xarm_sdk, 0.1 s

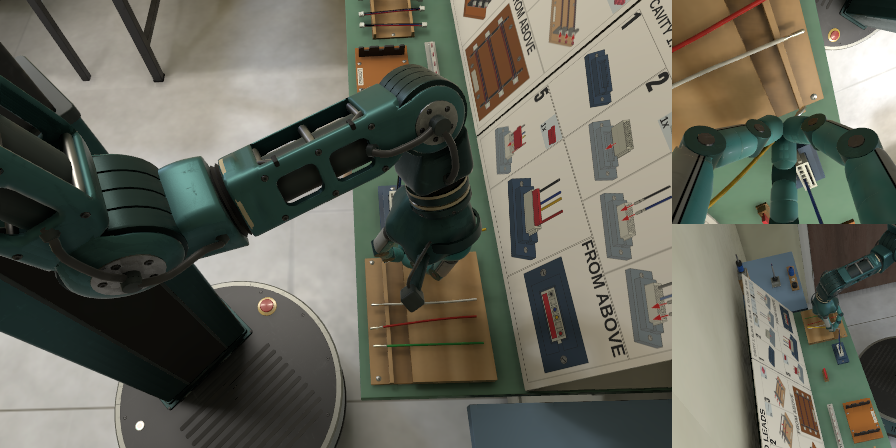R 220 302 840, -21 -4 -98, -98 7 21, 1, tips 0 -10 152, 7 4 152, -8 5 153. Base. Camera 362 77 1409, -36 30 -88, 71 70 -5
arm.set_servo_cartesian([219.7, 302.5, 840.0, 168.0, -3.4, -93.5])
arm.set_gripper_position(7)
arm.move_thumb(0.0, -9.5, 152.3)
arm.move_index(6.8, 3.9, 152.0)
arm.move_middle(-8.1, 4.7, 153.3)
base.move(0.0, 0.0, 0.0)

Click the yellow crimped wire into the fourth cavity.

arm.set_servo_cartesian([221.8, 305.3, 841.9, 172.7, 4.1, -91.5])
arm.set_gripper_position(2)
arm.move_thumb(0.0, -7.5, 151.6)
arm.move_index(5.0, 3.3, 151.2)
arm.move_middle(-3.9, 2.1, 151.2)
